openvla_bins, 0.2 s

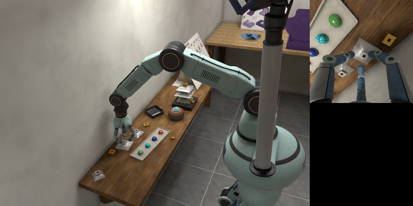R -156 183 1411, 6 84 54, -95 -12 28, 39, tips 0 -27 146, 24 14 147, -24 14 146. Base. Camera 961, -5 -84 -54

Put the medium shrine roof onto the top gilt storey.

129 137 134 128 128 128 71 128 128 128 128 128 128 128 128 128 128 128 128
